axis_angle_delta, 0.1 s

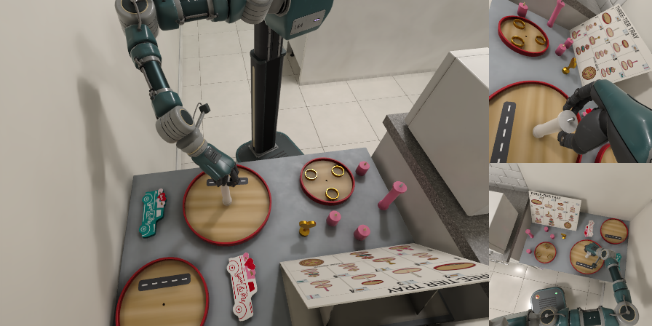R 397 -475 928, 0 0 -100, 82 58 0, 32, tips 14 20 124, 24 67 126, 6 68 125, -10 42 58, -22 41 53. Base. Camera 791 -611 1579, -51 27 -81, 50 87 -3

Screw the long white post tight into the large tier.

position: -0.2 0.0 0.0; rotation: 0.00 -0.01 -1.00 16.8; gripper: 1.7; thumb: 0.4 0.8 -0.1; index: -0.1 -0.5 -0.2; middle: 0.0 -0.4 -0.1; ring: 0.0 0.0 0.0; little: 0.0 0.1 -0.1
base: 0.0 0.0 0.0
